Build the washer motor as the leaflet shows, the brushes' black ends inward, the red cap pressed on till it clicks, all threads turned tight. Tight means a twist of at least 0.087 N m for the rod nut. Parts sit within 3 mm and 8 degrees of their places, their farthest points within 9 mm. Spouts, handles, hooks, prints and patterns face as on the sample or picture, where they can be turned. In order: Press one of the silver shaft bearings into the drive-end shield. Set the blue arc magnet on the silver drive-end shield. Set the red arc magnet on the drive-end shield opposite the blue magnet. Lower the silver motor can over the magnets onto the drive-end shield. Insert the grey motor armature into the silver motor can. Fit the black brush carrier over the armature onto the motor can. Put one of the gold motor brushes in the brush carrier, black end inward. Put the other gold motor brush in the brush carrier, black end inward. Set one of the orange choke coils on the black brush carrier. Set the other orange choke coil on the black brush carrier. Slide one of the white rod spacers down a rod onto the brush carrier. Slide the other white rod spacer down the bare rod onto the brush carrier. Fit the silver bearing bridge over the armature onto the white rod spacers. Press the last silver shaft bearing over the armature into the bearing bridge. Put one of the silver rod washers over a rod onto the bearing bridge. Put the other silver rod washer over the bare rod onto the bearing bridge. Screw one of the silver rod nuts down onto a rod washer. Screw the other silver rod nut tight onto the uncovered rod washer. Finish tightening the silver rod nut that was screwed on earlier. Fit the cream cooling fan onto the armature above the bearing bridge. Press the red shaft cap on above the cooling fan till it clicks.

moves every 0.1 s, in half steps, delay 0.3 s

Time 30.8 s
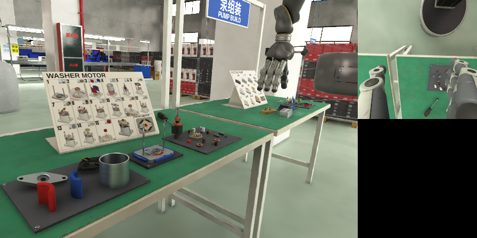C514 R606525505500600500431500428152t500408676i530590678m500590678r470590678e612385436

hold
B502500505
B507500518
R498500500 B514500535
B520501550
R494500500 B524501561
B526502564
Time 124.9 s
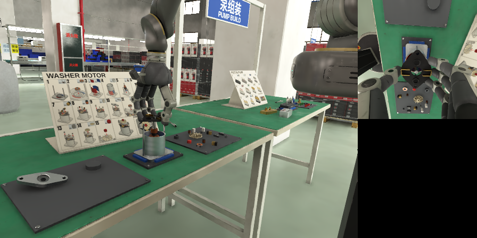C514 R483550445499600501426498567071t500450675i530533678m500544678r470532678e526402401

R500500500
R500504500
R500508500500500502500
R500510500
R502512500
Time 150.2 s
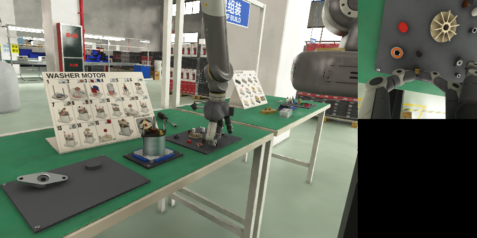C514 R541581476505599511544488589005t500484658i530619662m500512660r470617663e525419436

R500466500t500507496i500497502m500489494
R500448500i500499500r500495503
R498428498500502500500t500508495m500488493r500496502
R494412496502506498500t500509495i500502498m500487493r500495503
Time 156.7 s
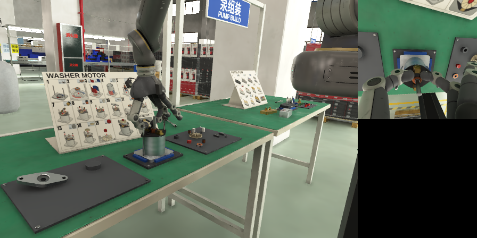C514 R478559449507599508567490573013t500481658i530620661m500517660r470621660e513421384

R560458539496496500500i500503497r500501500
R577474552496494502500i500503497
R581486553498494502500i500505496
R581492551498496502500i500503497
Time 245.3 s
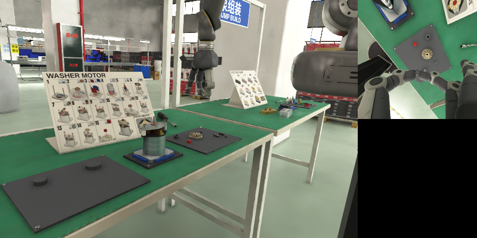C514 R525536485500600499473501596005t500484658i530609668m500512660r470610669e547392426

R424510432498468500500i500497501m500496498r500496502e472510466
R424516434500470500500i500497501r500497502e466514468
R426524436500470500500i500498501r500498501
R439534443500472500500
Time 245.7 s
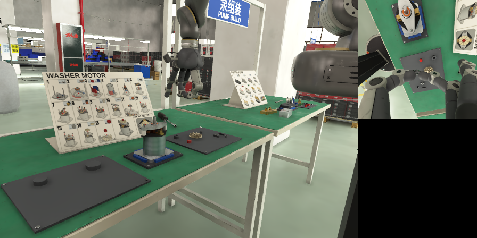C514 R508537470501600498448502586005t500484658i530604671m500512660r470605671e544392419

R451544455500478500500
R470546474498484500500
R487544491498492502500
R498534498500496502500
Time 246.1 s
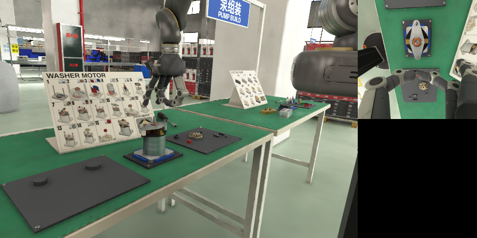C514 R494543456502600499431502572005t500484658i530602672m500512660r470602672e536396413

R500520500
hold
hold
hold
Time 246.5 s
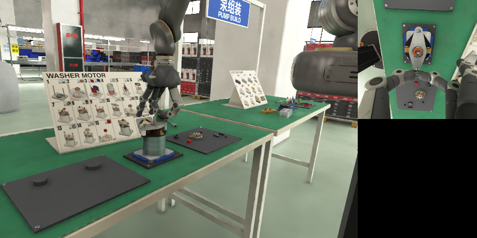C514 R491552454502600499427503568005t500484658i530602672m500512660r470602672e530401415

hold
hold
R502502500
hold
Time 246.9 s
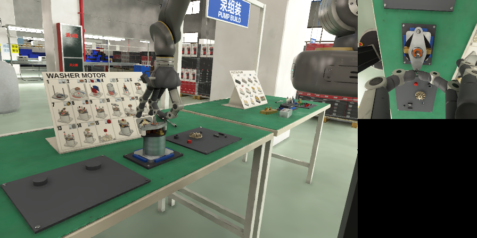C514 R491552454502600499427502568005t500484658i530602672m500512660r470602672e529402415

R502504500
R502508500
R502510500
R500510500
R500512500
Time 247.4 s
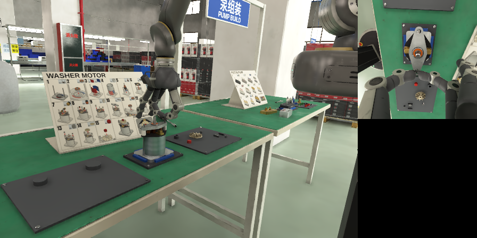C514 R491553454502600499427502568005t500484658i530602672m500512660r470602672e529402415

R500512500
R500508500
hold
hold
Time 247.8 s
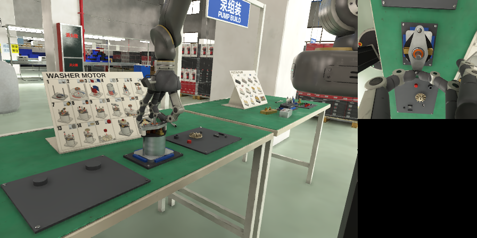C514 R491556454502600499427502568005t500484658i530602672m500512660r470602672e528404416

R500502500i500501500r500501500
R500500500t500502499i500501499m500497499r500501499
Rt500501500i500501500m500499500r500501500
Rt500499500i500499500m500501500r500499500
R500498500t500498500m500502500
Rt500496500m500504500
R500500500t500495500m500504500
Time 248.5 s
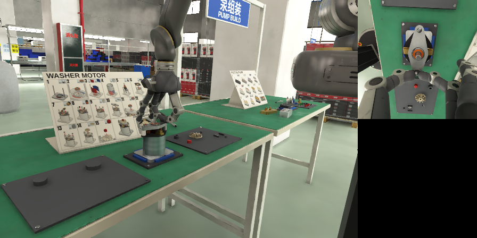C514 R491556454502600499427502568005t500484658i530603672m500512660r470604672e528404417

Rt500497500i500510494m500504500r500510494
Ri500516490m500503500r500516490
Ri500517489r500516489
Ri500510493r500510493
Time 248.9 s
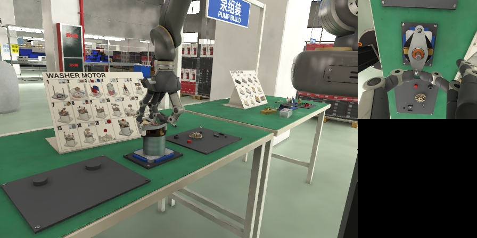C514 R491556454502600499427502568012t500480658i530602672m500516660r470602672e528404416

Ri500506495r500506495
Ri500504496r500505496
R500498500i500504496r500504497
R500488500i500504497r500504497
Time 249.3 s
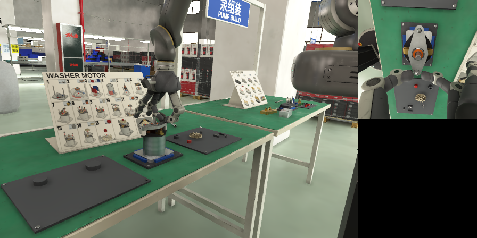C514 R491556454502600499427502568015t500479658i530619662m500518660r470619662e528404416

R502476502498502500500
R506462506500510500500
R515450513500518500500
R534452526500526500500
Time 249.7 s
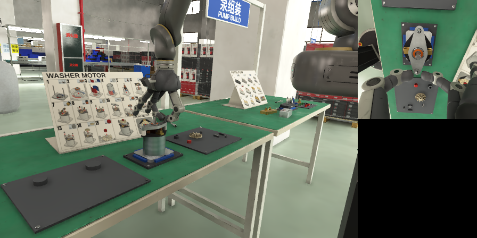C514 R491554454502600499427502568016t500479658i530624657m500518660r470624657e528403416

R551460543500532500500
R557470551500534500500
R557480551500536500500
R555488547500536500500
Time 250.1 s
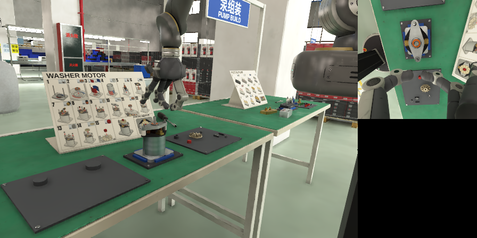C514 R496544458501600499439502579016t500479658i530625657m500518660r470625657e534397414

R555492547500536500500
R555496547500534500500
R555498547500534498500
R553500545502536498500
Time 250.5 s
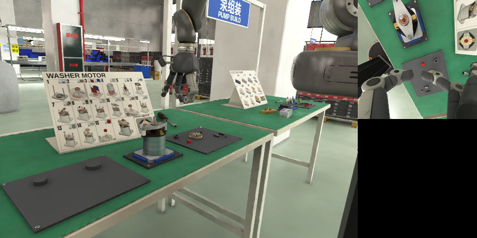C514 R509540469500600498462502593016t500479658i530625657m500518660r470625657e540393418

R551502545502536500500
R551504543500534500500
R551508545500534500500
R549512543502536500500e493516522
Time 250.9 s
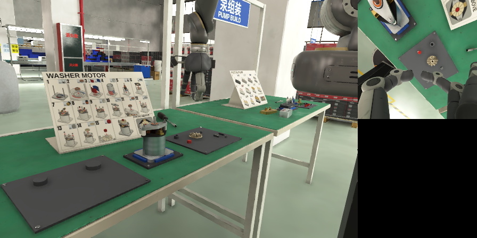C514 R520540479500600499489501599016t500479658i530625657m500518660r470625657e543393422

R548518541502536500500
R546526539502534500500
R546532541500534500500
R544540538500536500500
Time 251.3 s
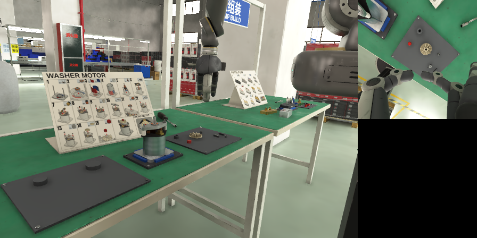C514 R532542489499600499516501599016t500479658i530625657m500518660r470625657e543395428

R540548534502536500500
R532558528502534498500
R527566522502534498500
R519570517502532500500
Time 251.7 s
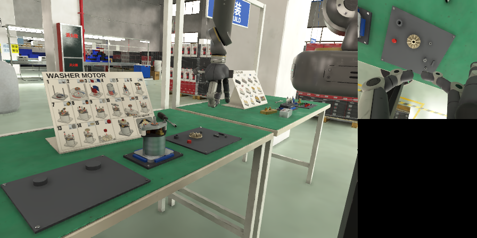C514 R542550498499600499543501590016t500479658i530625657m500518660r470625657e541401437

R515566511502530502500
R508556508502524500500
R502546504502518500500
R500532500502512500500
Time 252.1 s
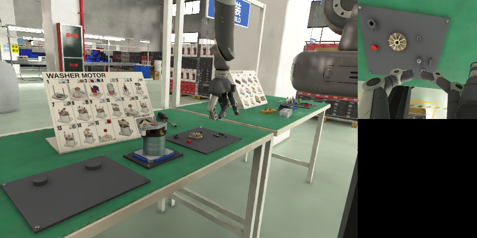C514 R547565502500600499564501577016t500479658i530625657m500518660r470625657e538412447

R500520500500508500500
hold
R500502500
hold
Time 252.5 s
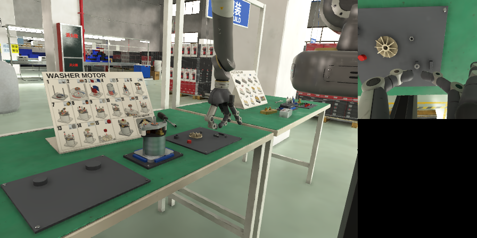C514 R548574503500600500573500568016t500479658i530625657m500518660r470625657e536420452

hold
R500506500
R500514500
R500520500502500500500
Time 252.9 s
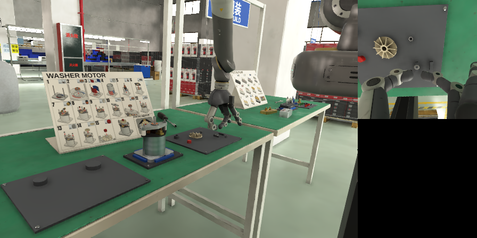C514 R548574503500600500574500567016t500479658i530625657m500518660r470625657e535421453

R500524500
R500522500
R500518500
R498512502500500502500
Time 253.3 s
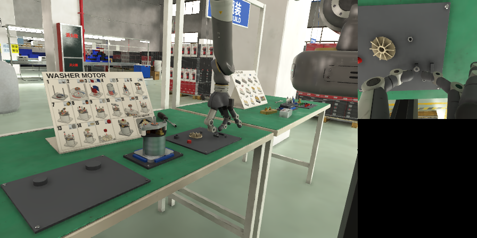C514 R548578503500600500574500567016t500479658i530625657m500518660r470625657e535423454

R500506500
R500502500
hold
Rt500504500m500496500
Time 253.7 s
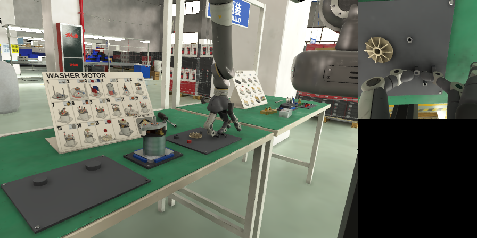C514 R547581504500600500574500567016t500479658i530625657m500518660r470625657e536426456

Rt500505500m500495500
R500502500
Rt500504500m500495500
Rt500499500m500499500
Rt500501499i500498502m500496498r500497502
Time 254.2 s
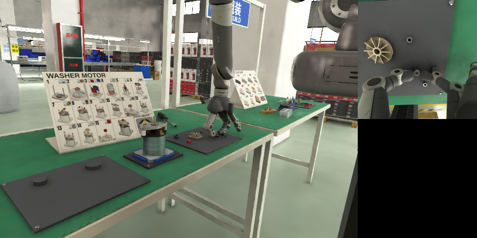C514 R547582503499600500574500567011t500481658i530625657m500516660r470625657e536426457

Ri500494505m500495497r500493506
Rt500503498i500493506m500495497r500493506
Rm500496499r500494505
Ri500494504r500493505
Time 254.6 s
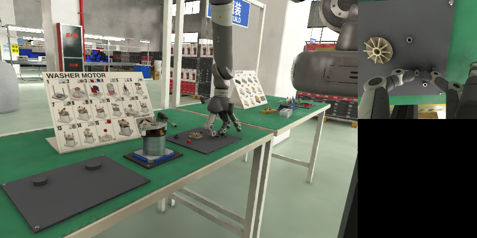C514 R547582503499600500574500567008t500483658i530624658m500514660r470623658e536426457

Ri500495503
R502500500i500495503r500495504
R502494500t500502499i500496503
R500482500
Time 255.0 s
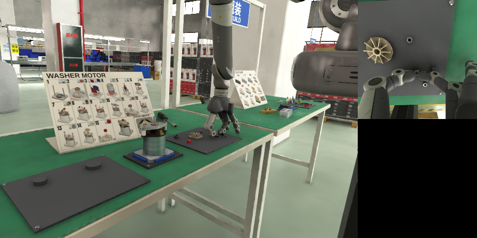C514 R547582503499600500574500567006t500483657i530616664m500512659r470615665e536426457

R498464498500496500500
R498444498500492500500r500500499
R496424494500484500500
R489408491500476500500
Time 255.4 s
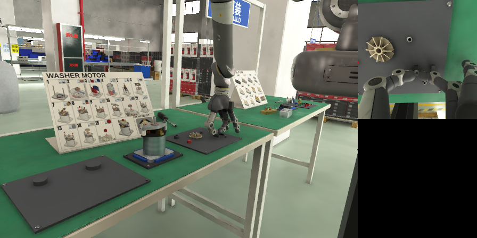C514 R547579503499600500574500568006t500483657i530611667m500512660r470612668e536425456

R481404481500470498500r500499500
R470406470498466498500
R458416460498464500500
R449426453498462500500
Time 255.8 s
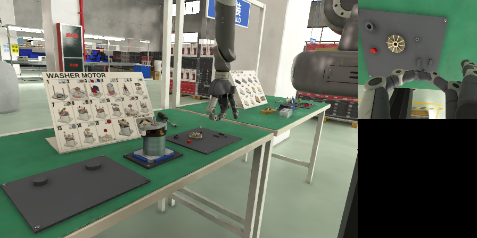C514 R546561502499600501563500578006t500483657i530611668m500512660r470611667e538413447

R441442445498462498500
R435456442498462498500
R430468438498462498500
R432476438498464500500
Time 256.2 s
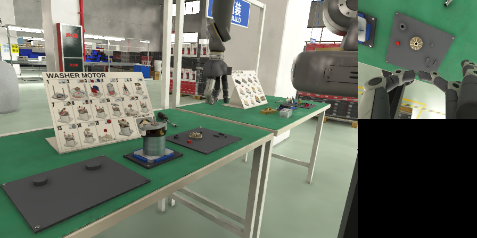C514 R536543493499600501539500592006t500483657i530611668m500512660r470610668e542399432

R432486438498464500500
R432492438498464500500
R430496436498464500500
R430498436500464500500
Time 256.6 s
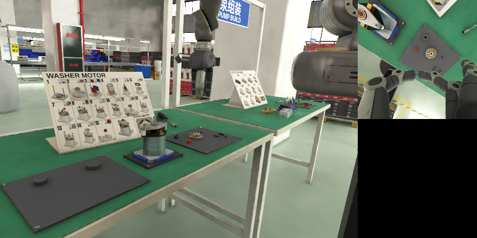C514 R521537479499600500512500599006t500483657i530611668m500512660r470610668e543392420

R430500434500462500500e482504465
R428502434498464500500e480508467
R426508434498464500500t500503499m500496498r500501500
R426510434498464500500
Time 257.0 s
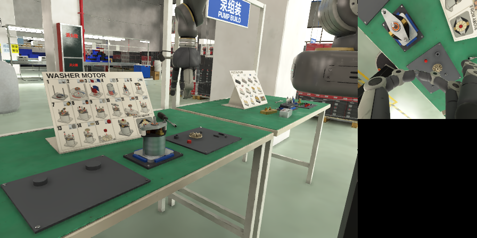C514 R506536465500600500483500599006t500483657i530611668m500512660r470610668e541391412

R426516430498464500500
R424522430500466500500
R432532438500468500500
R445540449500474500500
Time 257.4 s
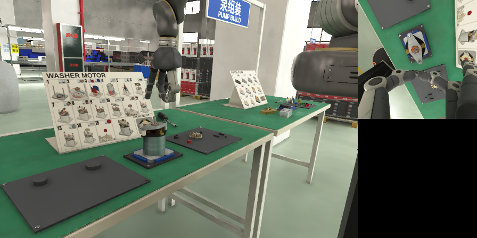C514 R490538450501600498457502590005t500483657i530611668m500512660r470611667e536394406

R466546472500482502500
R485546489498488502500
R498534496
R500520502500500502500
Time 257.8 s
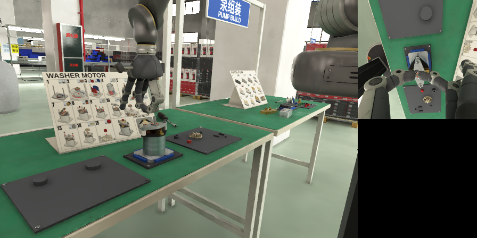C514 R476546437502600499438502578005t500484657i530611668m500512660r470611667e528400401

R500508500
hold
hold
hold
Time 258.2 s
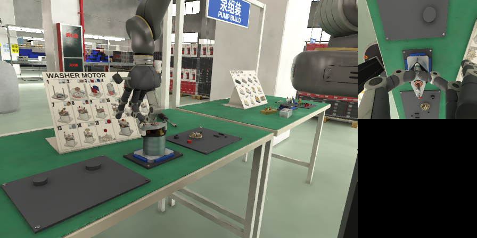C514 R475552437501600499435502576005t500484657i530611668m500512660r470611667e524405403

R502502502
hold
R502504502
R500508502
R500510500
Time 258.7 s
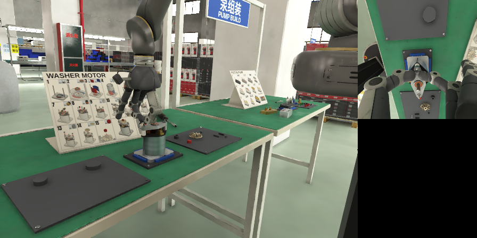C514 R475552437501600499435502576005t500484657i530611668m500512660r470611667e524405403

R500512500
R500512502
R500510502
R500508500
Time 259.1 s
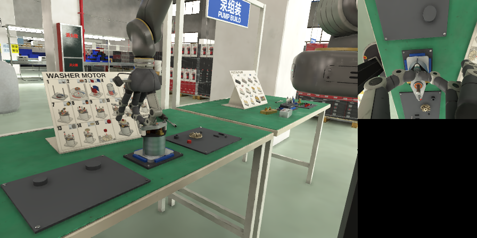C514 R475554437501600499435502576005t500484657i530611668m500512660r470611667e523406403

hold
hold
R500502500
R500500500t500502500m500497499
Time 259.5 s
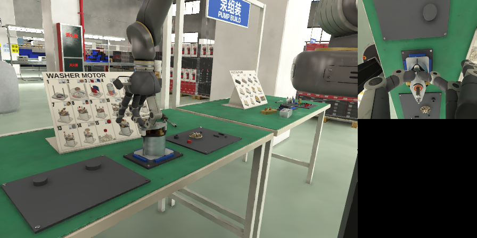C514 R475556437501600499435502576005t500484657i530611668m500512659r470611667e522407404

Rt500501500m500499500
Rt500499500m500501500
R500500500t500497500m500502500
Rt500496500m500504500
Rt500496500m500504500
hold
Rt500498500
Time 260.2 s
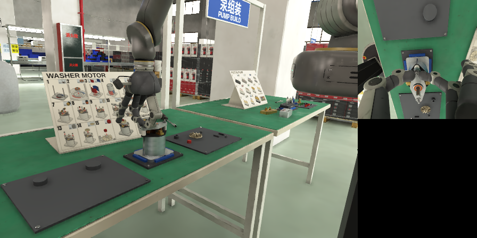C514 R475556437501600499435502576007t500482657i530611668m500513660r470611667e522407404

hold
Rt500501500
R500498500t500501500m500501500
R500488500
R502474500i500514489r500514489
R504456506t500501501m500500501r500513490
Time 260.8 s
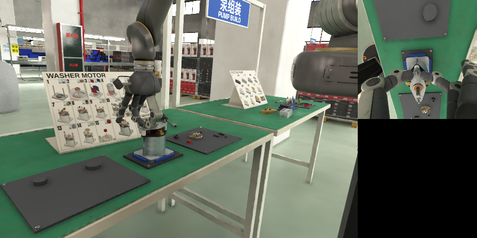C514 R475556437501600499435502576014t500479657i530611668m500516659r470611667e522407404

R511446515500498500500
R530452542500496498500r500505496
R550466569500494498500
R561478585498494500500
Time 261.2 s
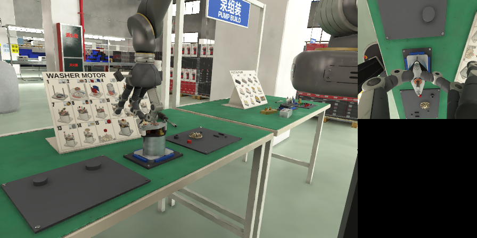C514 R476549438501600499435501576014t500480658i530622659m500517660r470622659e525404403

R563488589500494500500
R563492589500494500500
R563496587500492500500
R563496587502492500500
